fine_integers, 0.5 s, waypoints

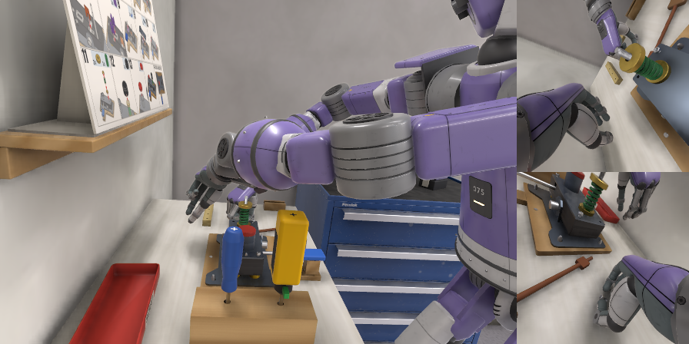R 446 -375 -3, 0 0 -100, 81 59 1, 9, tips 17 30 107, 18 64 108, 7 44 74, -10 40 66. L 581 -206 99, 50 1 -87, -3 100 0, 20, tips 15 -29 125, 24 -64 126, 6 -64 125, -10 -40 66. Base. Camera 552 501 403, -16 -95 -26, -99 14 9
44596,-37522,-303,14193,27997,74,860,1723,3030,10678,1781,6389,10812,654,4392,7415,-977,4015,6608,58136,-20597,9858,-343,26190,114,1951,1522,-2943,12462,2362,-6381,12588,592,-6406,12538,-995,-4021,6646,0,0,0

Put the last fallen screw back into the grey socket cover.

44388,-37448,-610,14188,28008,66,886,1723,3039,10678,1716,6330,10801,653,4399,7433,-978,4013,6555,58139,-20598,9854,-344,26191,115,1939,1535,-2950,12463,2359,-6376,12589,594,-6400,12541,-995,-4023,6671,2,1,0
